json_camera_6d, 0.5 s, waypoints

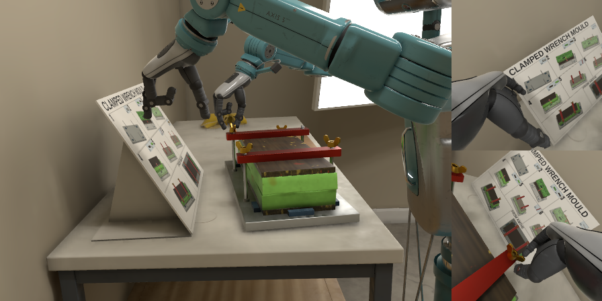R 12 -71 1083, 4 97 24, -92 13 -36, 10, tips 16 29 124, 15 65 125, 7 44 68. L -88 -67 704, 10 83 55, 98 1 -20, 62, tips 15 5 124, 15 -99 125, 6 -43 74. Base. Camera 1136, -5 -97 -24
{"right": {"position": [0.012, -0.071, 1.083], "rotation": [0.386, 0.206, -0.899, -0.921, 0.133, -0.365], "gripper": 0.010, "thumb": [0.016, 0.029, 0.124], "index": [0.015, 0.065, 0.125], "middle": [0.007, 0.044, 0.068]}, "left": {"position": [-0.088, -0.067, 0.704], "rotation": [0.173, -0.558, 0.812, 0.980, 0.015, -0.198], "gripper": 0.062, "thumb": [0.015, 0.005, 0.124], "index": [0.015, -0.099, 0.125], "middle": [0.006, -0.043, 0.074]}, "base": [0.000, 0.000, 0.000]}

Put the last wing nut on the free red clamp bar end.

{"right": {"position": [0.010, -0.106, 1.075], "rotation": [0.386, 0.206, -0.899, -0.921, 0.133, -0.365], "gripper": 0.010, "thumb": [0.016, 0.029, 0.124], "index": [0.015, 0.065, 0.125], "middle": [0.006, 0.044, 0.074]}, "left": {"position": [-0.088, -0.067, 0.704], "rotation": [0.173, -0.558, 0.812, 0.980, 0.014, -0.198], "gripper": 0.062, "thumb": [0.015, 0.005, 0.125], "index": [0.015, -0.099, 0.125], "middle": [0.006, -0.044, 0.074]}, "base": [0.000, 0.000, 0.000]}
